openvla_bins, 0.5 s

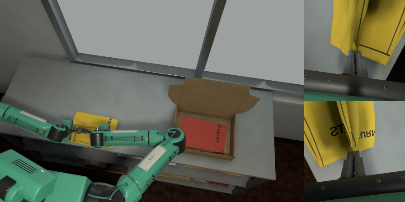R -247 173 1464, 7 -4 100, 13 -99 -5, 3. L -447 151 1475, 8 -4 100, -13 99 5, 3. Base. Camera 1457, 0 -45 -89

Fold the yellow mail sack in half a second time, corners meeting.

127 135 128 131 128 128 0 127 135 127 130 129 127 13 128 128 128
